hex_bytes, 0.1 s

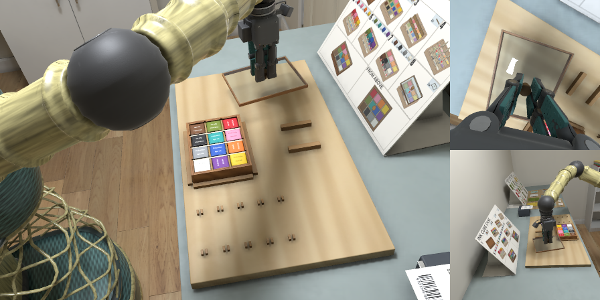R 31 589 840, 0 100 0, 31 0 -95, 18. Camera 691, -7 71 70, 99 10 0

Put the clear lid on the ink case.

7468807C57F57FE6BEFFF
